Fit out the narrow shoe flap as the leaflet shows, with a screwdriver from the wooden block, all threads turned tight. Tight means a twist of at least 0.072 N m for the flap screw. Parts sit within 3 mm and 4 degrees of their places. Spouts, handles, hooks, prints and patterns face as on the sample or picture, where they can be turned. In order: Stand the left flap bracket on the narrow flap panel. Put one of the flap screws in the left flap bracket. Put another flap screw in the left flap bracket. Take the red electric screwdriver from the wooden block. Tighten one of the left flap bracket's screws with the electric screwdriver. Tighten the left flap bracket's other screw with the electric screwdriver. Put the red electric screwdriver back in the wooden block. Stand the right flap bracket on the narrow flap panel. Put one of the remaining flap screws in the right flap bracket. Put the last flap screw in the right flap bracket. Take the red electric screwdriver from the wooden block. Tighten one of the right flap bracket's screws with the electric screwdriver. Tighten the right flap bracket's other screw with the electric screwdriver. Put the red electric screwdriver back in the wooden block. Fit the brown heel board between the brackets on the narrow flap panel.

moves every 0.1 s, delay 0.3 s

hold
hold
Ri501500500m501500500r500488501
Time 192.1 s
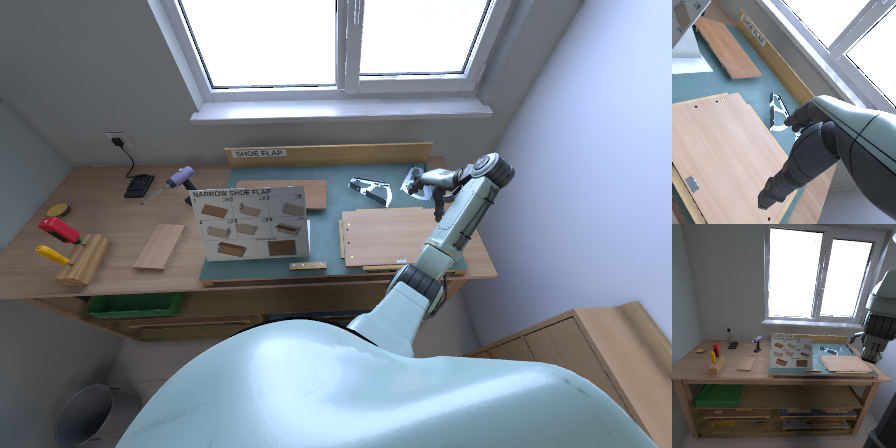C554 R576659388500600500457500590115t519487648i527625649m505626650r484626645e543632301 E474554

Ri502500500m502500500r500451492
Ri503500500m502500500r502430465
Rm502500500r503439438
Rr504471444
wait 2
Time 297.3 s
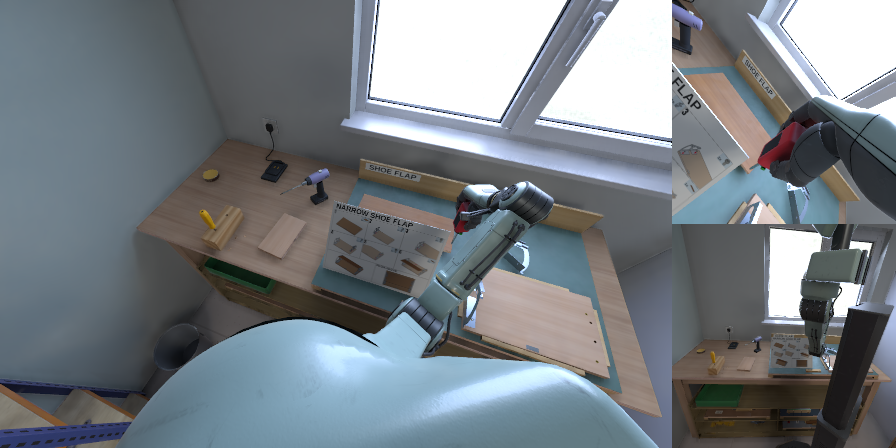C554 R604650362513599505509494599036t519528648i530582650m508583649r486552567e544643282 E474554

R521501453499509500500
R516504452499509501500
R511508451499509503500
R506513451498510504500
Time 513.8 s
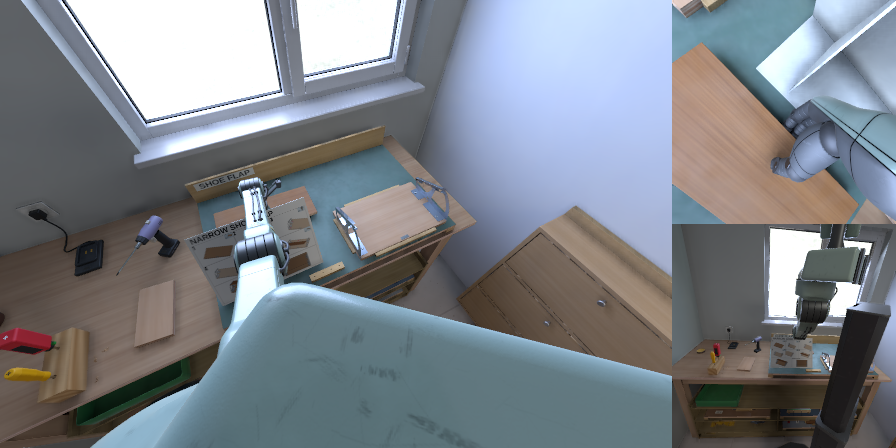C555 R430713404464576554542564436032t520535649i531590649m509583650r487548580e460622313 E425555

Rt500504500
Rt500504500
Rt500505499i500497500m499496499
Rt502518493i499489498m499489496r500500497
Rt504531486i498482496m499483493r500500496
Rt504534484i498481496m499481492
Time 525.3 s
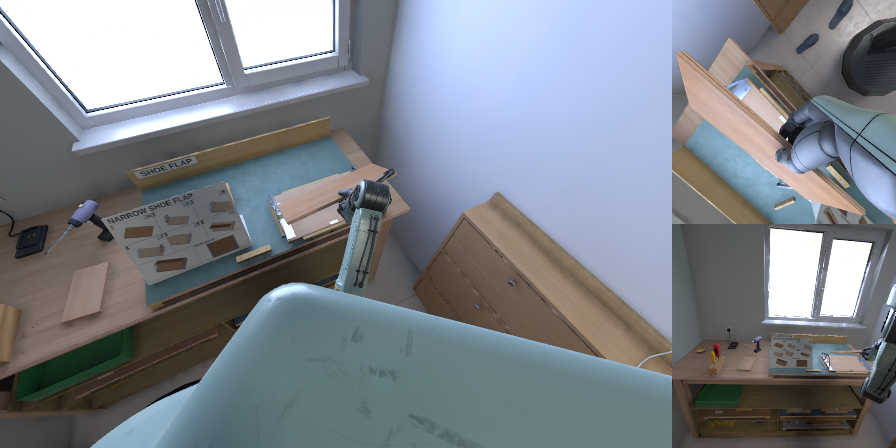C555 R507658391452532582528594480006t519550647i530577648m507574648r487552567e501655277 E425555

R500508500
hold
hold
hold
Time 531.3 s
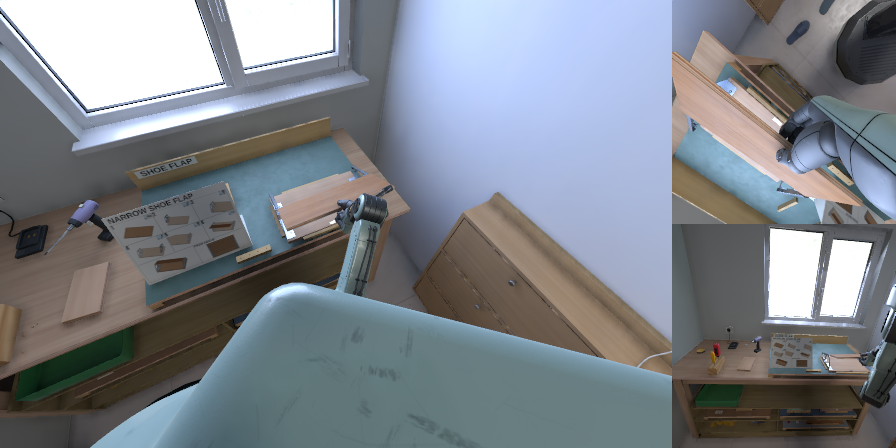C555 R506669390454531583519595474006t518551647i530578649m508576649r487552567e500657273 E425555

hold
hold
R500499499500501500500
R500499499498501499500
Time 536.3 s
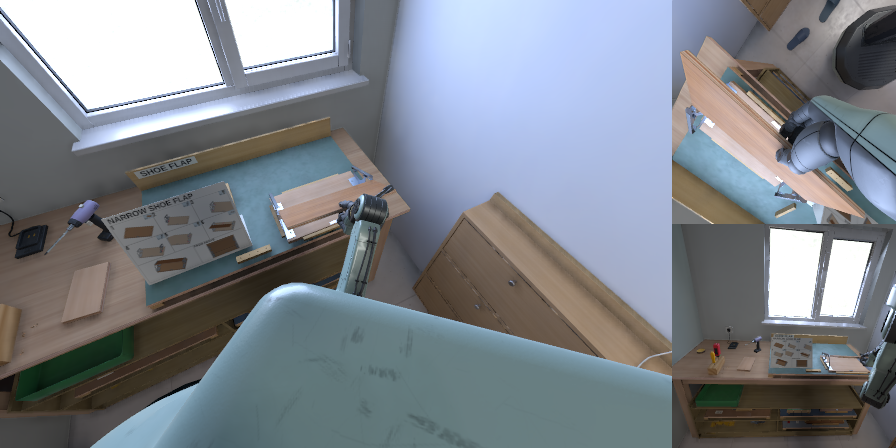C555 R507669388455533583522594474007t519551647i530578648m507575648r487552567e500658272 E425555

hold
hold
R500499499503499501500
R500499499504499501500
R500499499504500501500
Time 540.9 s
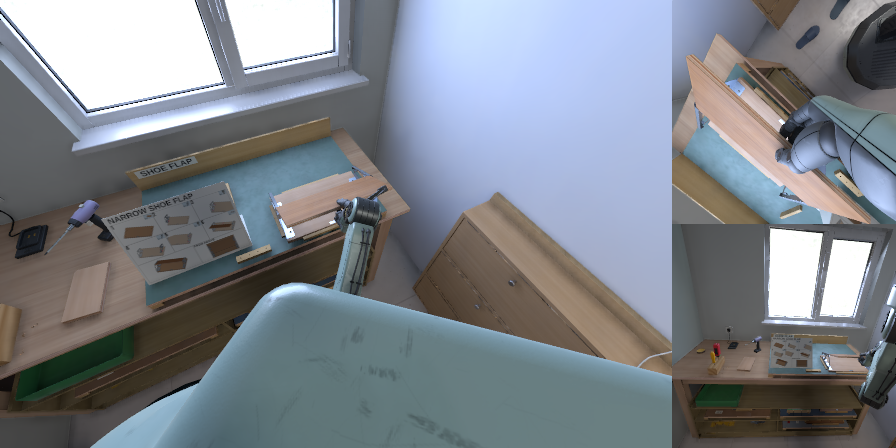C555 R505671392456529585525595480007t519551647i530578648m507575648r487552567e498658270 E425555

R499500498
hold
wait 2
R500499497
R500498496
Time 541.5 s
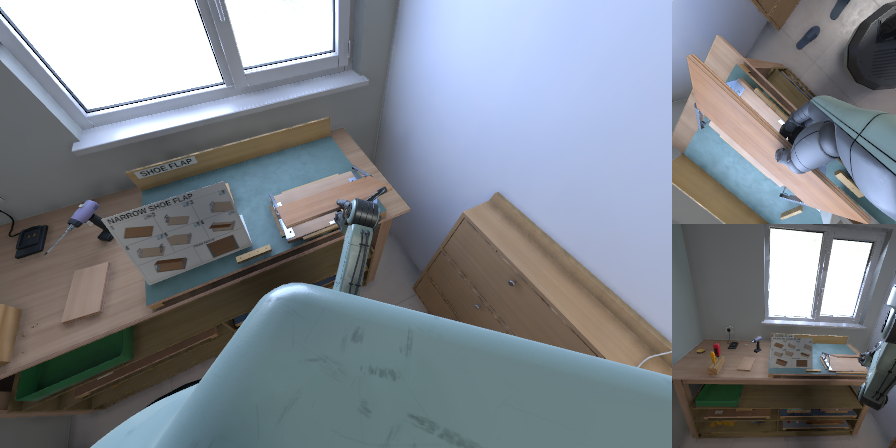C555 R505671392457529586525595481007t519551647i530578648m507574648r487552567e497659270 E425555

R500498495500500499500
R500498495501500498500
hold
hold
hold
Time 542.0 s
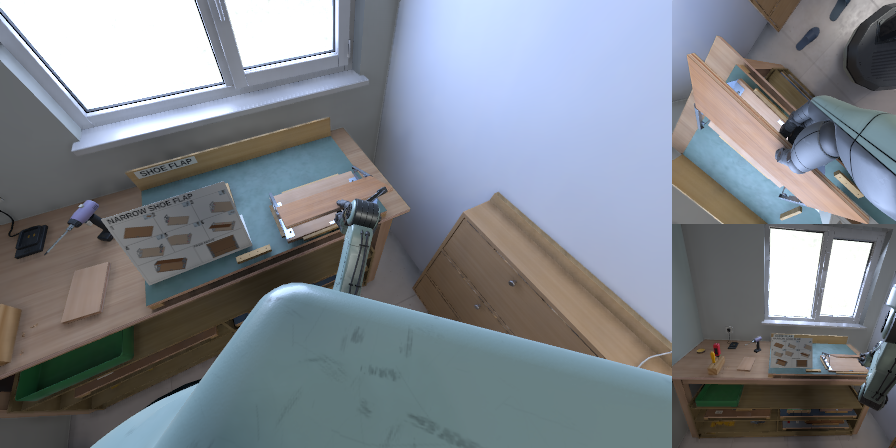C555 R505671391457529585526595481007t519551647i530578648m507575648r487552567e497659269 E425555

Rt498528486
R500498497500500499500
hold
hold
R501498496
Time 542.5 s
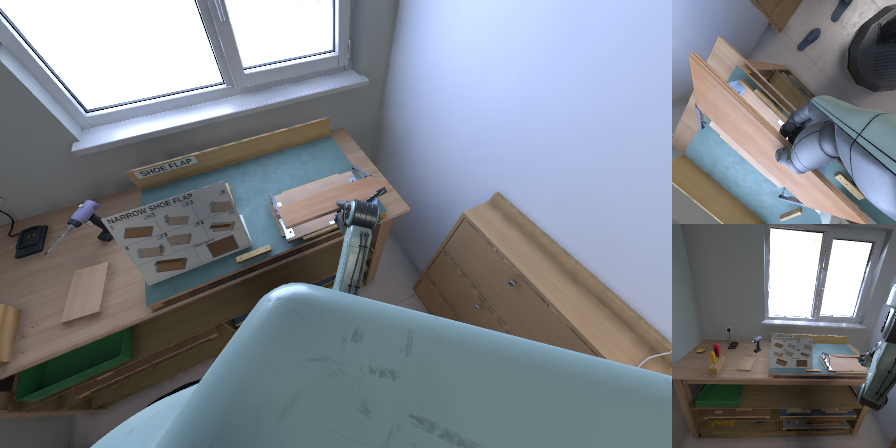C555 R505671391457529585527594481007t519551647i530579648m507575648r487552567e497659269 E425555

R502498496
R502498496501499499500
hold
hold
hold
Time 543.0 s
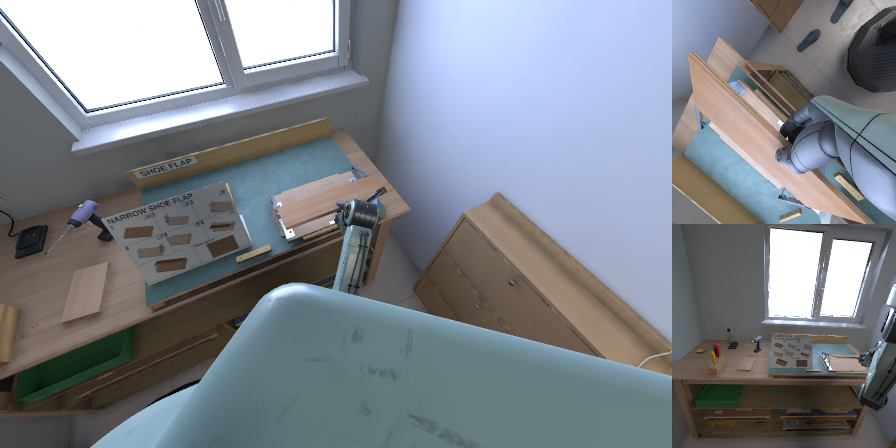C555 R505671390457530585527594481007t519551647i530579648m507575648r487552567e497659269 E425555

R503498497
hold
R502498497
R501498497
hold
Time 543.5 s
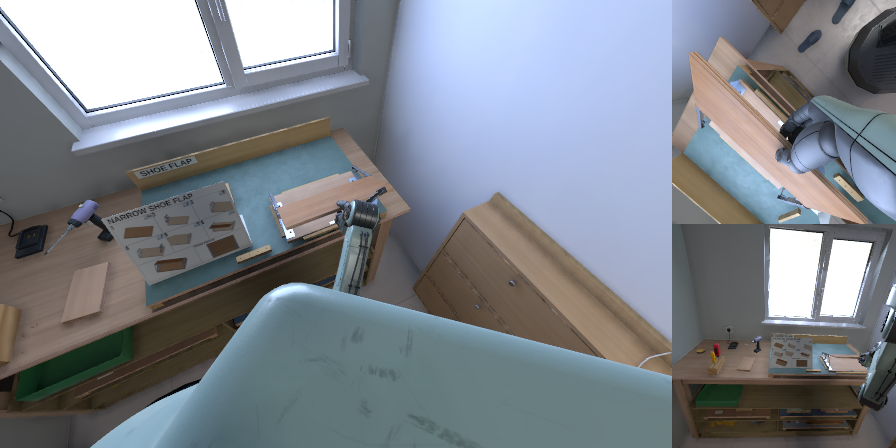C555 R506671390456529585528594482007t519551647i530579648m507575648r487552567e497659269 E425555

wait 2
R500499498
R499499499501501499500
R499499499500502500500
Rt497528486i499487497
hold
R500500501500500501500
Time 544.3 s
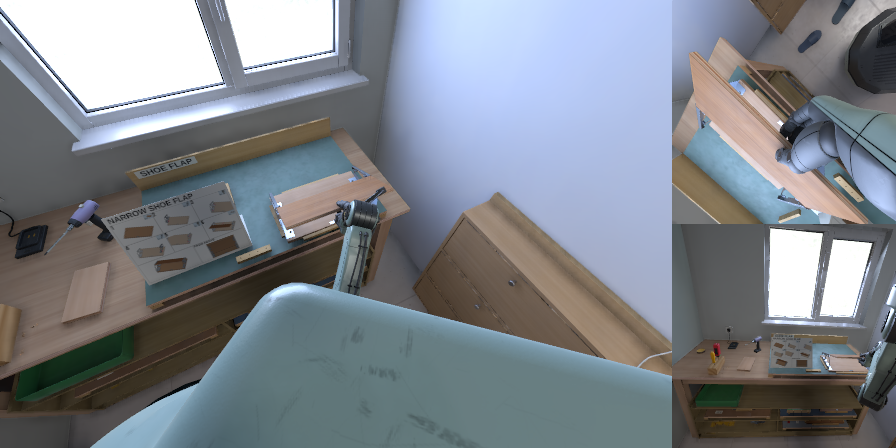C555 R505671391457530586528594481007t519551647i530579648m507574648r487552567e497659269 E425555

R500500503
R499501505501499500500
R499502506
R499503506
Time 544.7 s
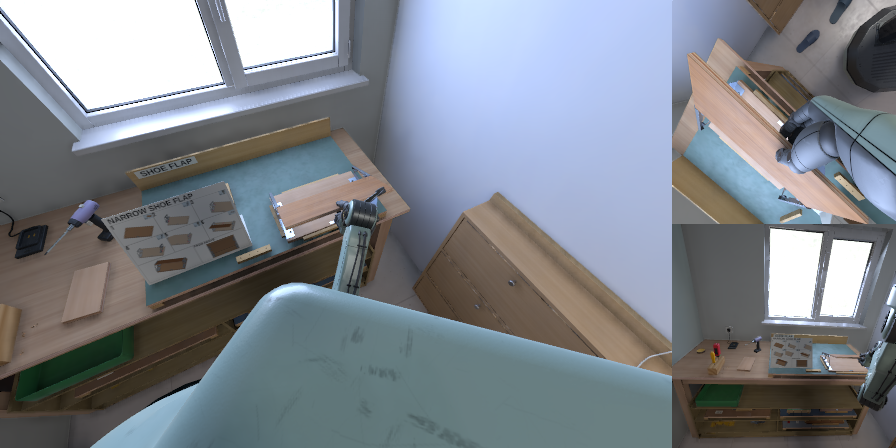C555 R505671391458530586526594480007t518551647i530578649m507574648r487552567e497659270 E425555

R499502505
hold
hold
hold
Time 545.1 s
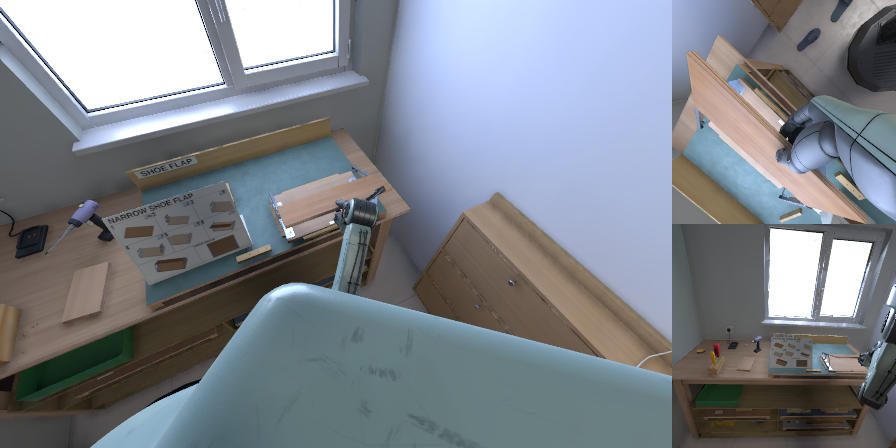C555 R504672393457530585527594481007t518550647i530578649m507574648r487552567e497658271 E425555

hold
hold
R500499499
R501498498
R501498497500500501500
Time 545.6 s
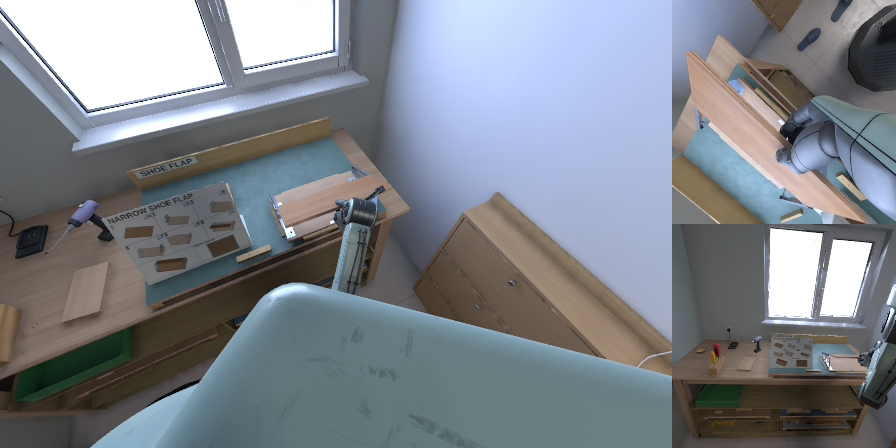C555 R504672393457530585527594481007t518551647i530578649m507574648r487552567e497658271 E425555

hold
R501498498500500501500
R501498498
hold
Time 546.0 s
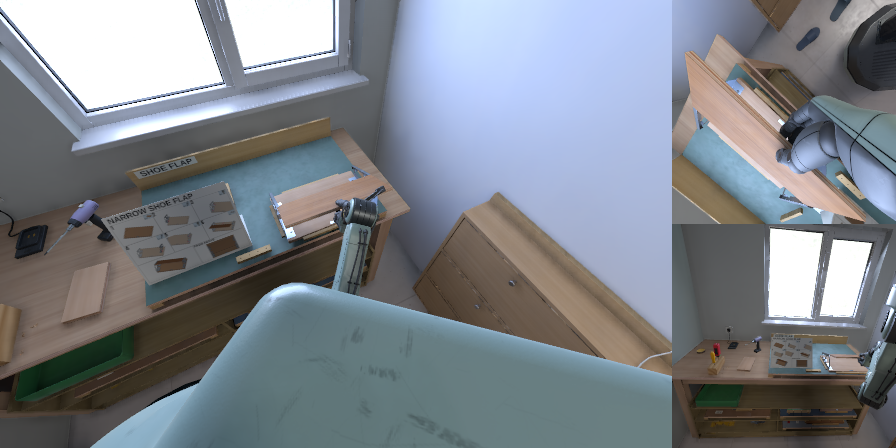C555 R505672392457530585526595480007t518551647i530578649m507574648r487552567e497658270 E425555

hold
hold
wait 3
R501498497
R502497496501501500500
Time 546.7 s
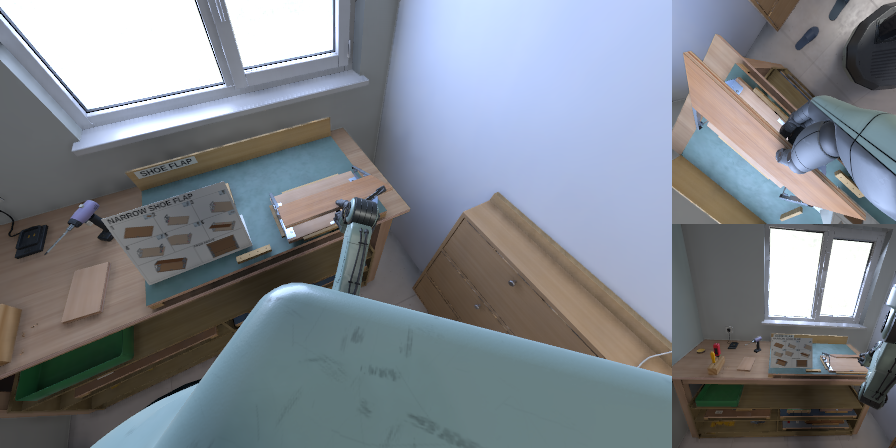C555 R505672392457530585525595480007t518551647i530578649m507575648r487552567e498658271 E425555

R503497496
R503497496
hold
R502497497
hold
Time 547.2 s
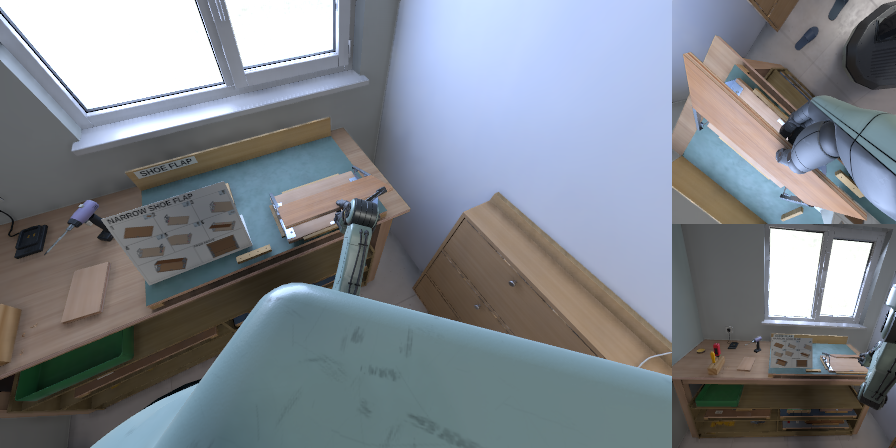C555 R505671392458530586525595480007t518551647i530578649m507575648r487552567e498659270 E425555

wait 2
R501498497499501501500
R501497497497501501500
R500497497497501501500
R500497497498502502500
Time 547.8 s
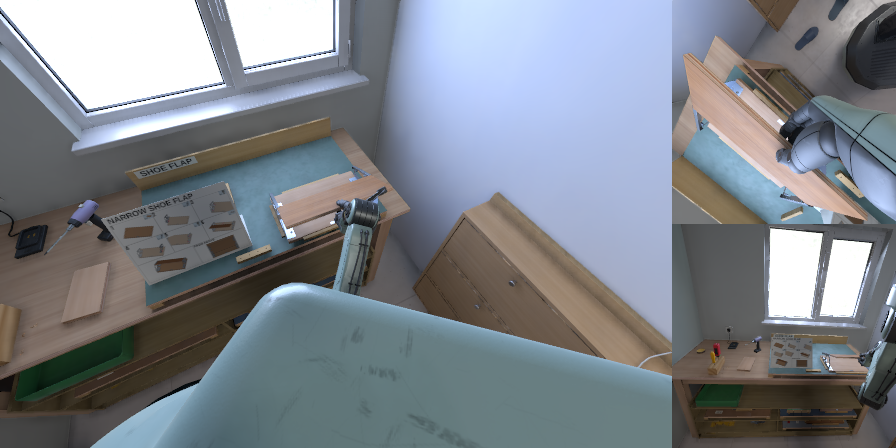C555 R505671391458530586525595479007t518551647i530578649m507575648r487552567e498658270 E425555

hold
hold
R500498497500500500500
hold
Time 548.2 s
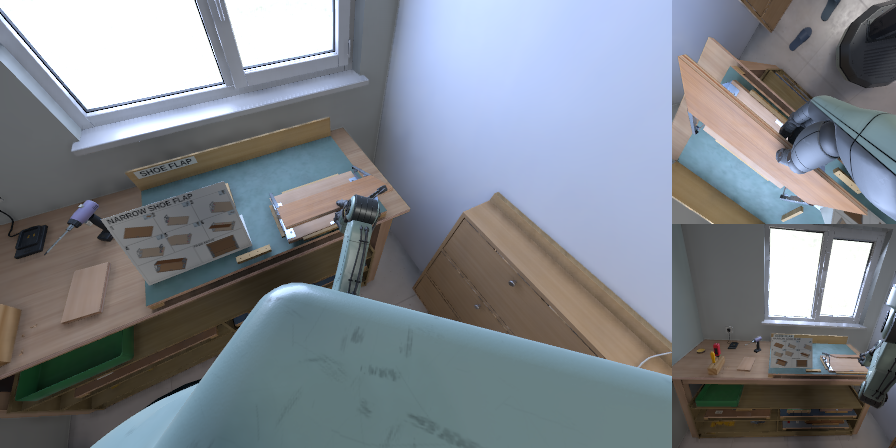C555 R505671391459532585522594475006t518551647i530577649m507575649r487552567e498658271 E425555

hold
R501497497500499500500
R502497496
R503497496501499500500
R503497496501499500500t500528486i499488496
R503497496500499500500
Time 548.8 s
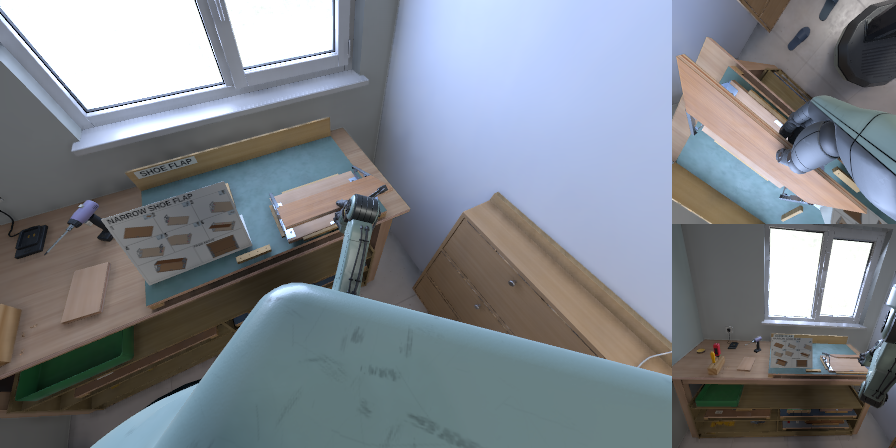C555 R505671391458533585522594474006t517551647i530577649m507575649r487552567e498658272 E425555

hold
R502497497
hold
hold
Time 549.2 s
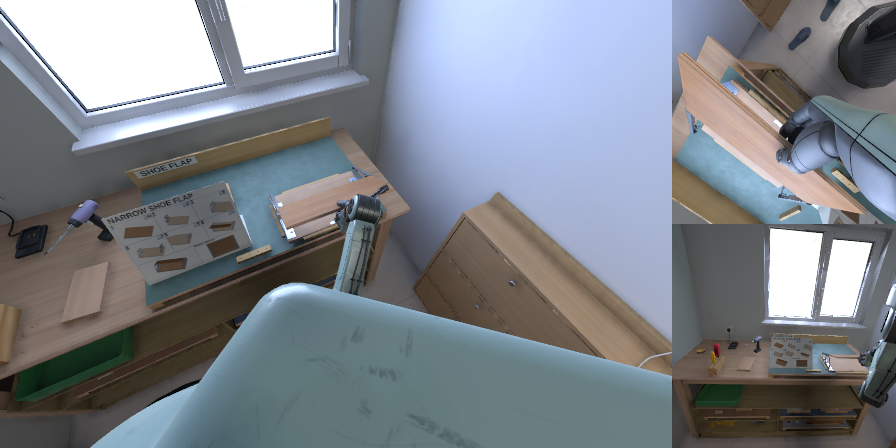C555 R506671391457533584523594475006t518551647i530577649m507575649r487552567e499658272 E425555

R502497498499501501500
R501497498498502503500
R500498498498502504500
R500499497498502504500
hold
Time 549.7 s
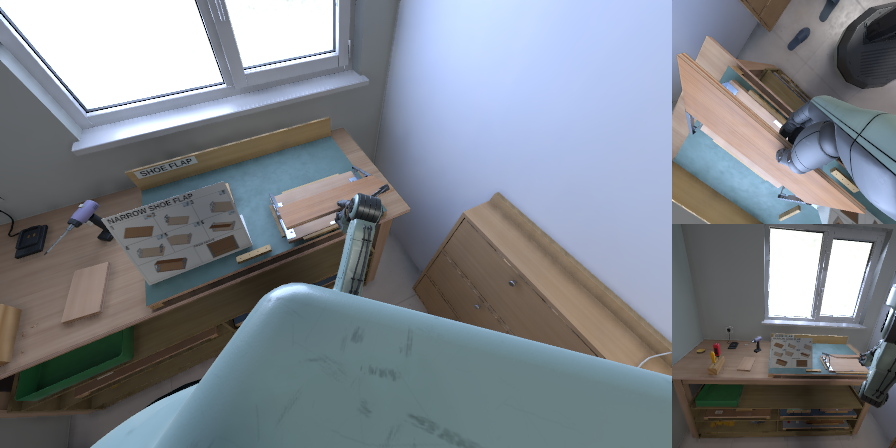C555 R506671391457534584521594473006t517551647i530577649m507575649r487552567e499657273 E425555

R500498498
hold
hold
hold
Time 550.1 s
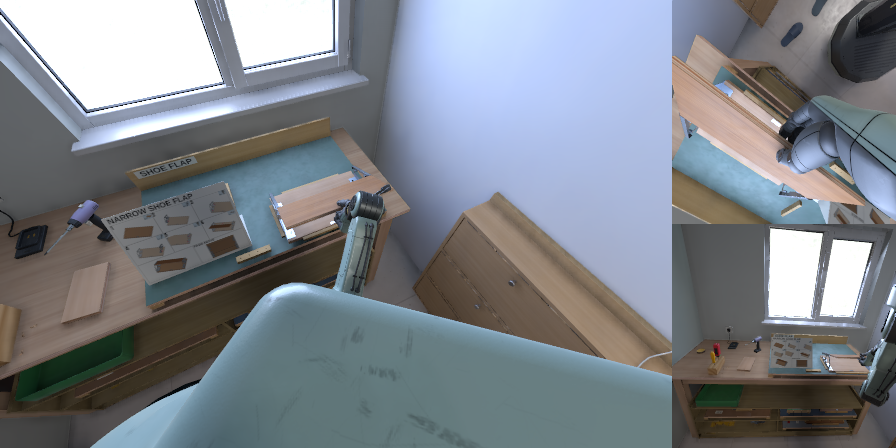C555 R506671391458534584517594470006t517551647i530576648m507575649r487552567e499657274 E425555

R500499498499501502500
R499500499498502504500
R498500500498502504500t502527486m500482492
R498500500499502503500
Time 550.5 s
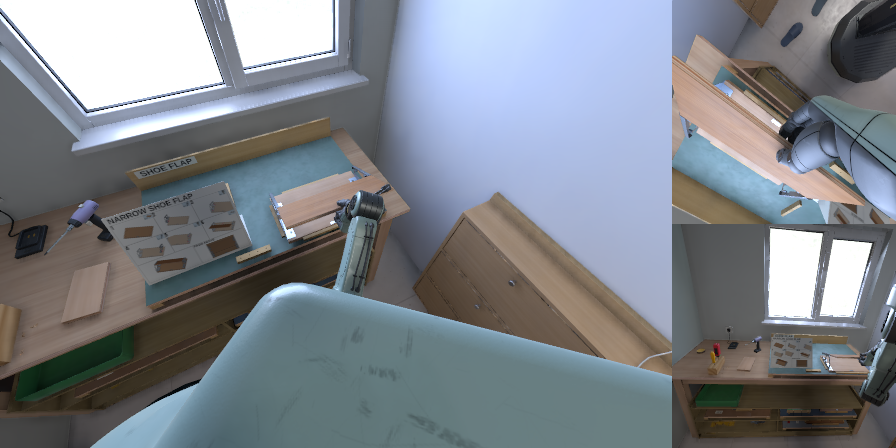C555 R506671391458534584516594470006t517551647i530576648m507576649r487552567e499657274 E425555

hold
R498500501500501501500
hold
hold
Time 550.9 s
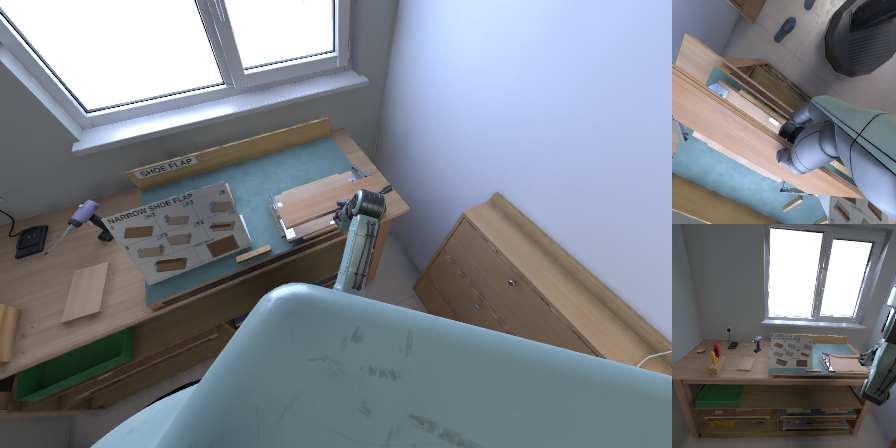C555 R505671391459534584511594467006t517550647i530575648m509576649r487552567e500656275 E425555

hold
R499500501
R498500502500500501500t503528487
R498501503
R497502505
R496502505
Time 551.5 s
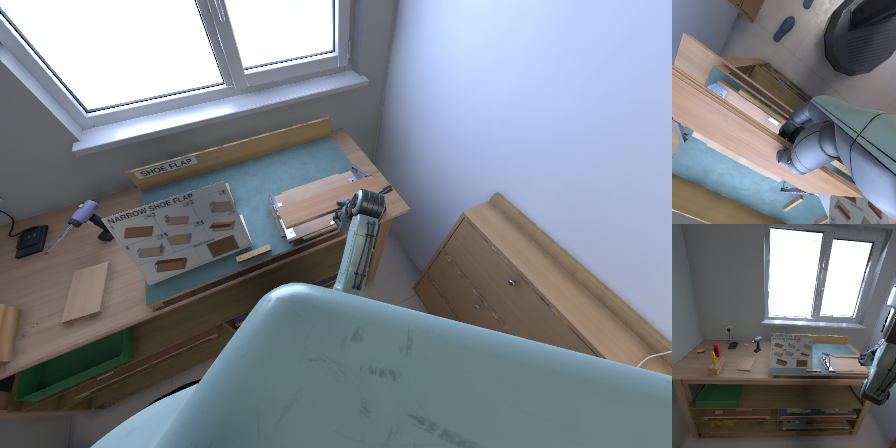C555 R505671392459534584510594467006t517550647i530575648m509576649r487552567e500656276 E425555

R497502505
R497502504
Rt504528486i498491496
hold
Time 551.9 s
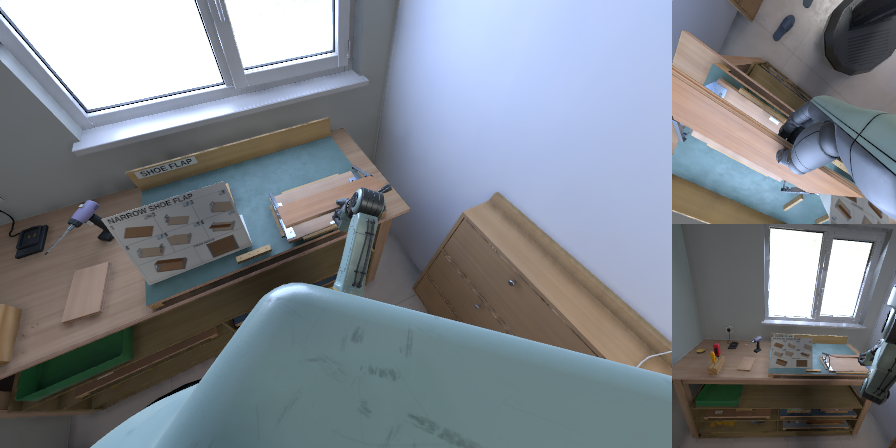C555 R505672393458534584510594467006t517550647i530575648m509576649r487552567e500656277 E425555

hold
R498500502501500500500
R497501504501499499500
R497503505501499499500
R496503506
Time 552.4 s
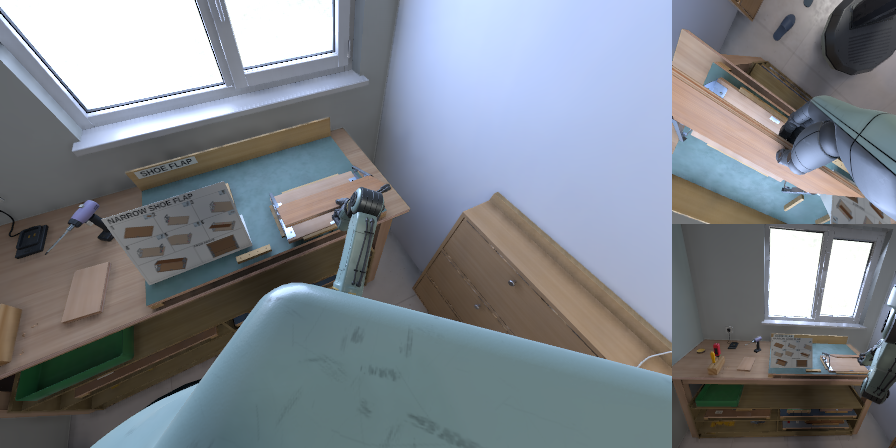C555 R504672394458534584510594467006t517550647i529575647m509576649r487552567e500655277 E425555

R496502506501500499500
R496502506502500499500
R496503505
R496503505501499499500
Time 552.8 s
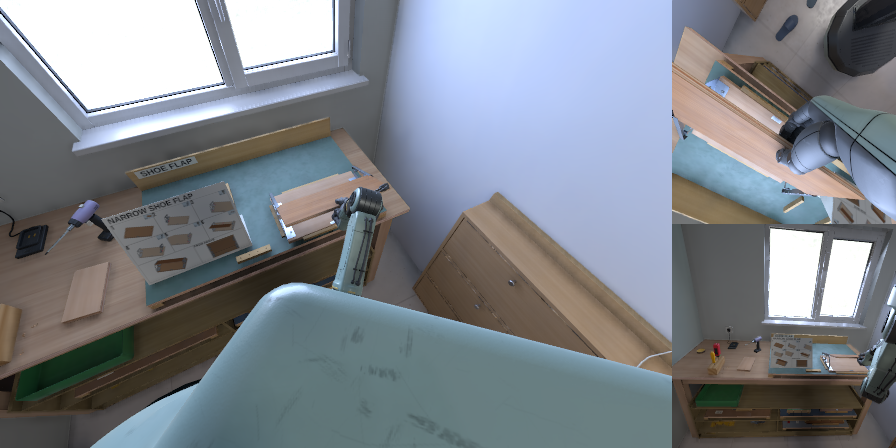C555 R504673396458534584512594468006t518550647i529576647m509576649r487552567e499655278 E425555

R497502506
R496502506501500499500t504528487i499490497
R496503505502500499500
R496503505
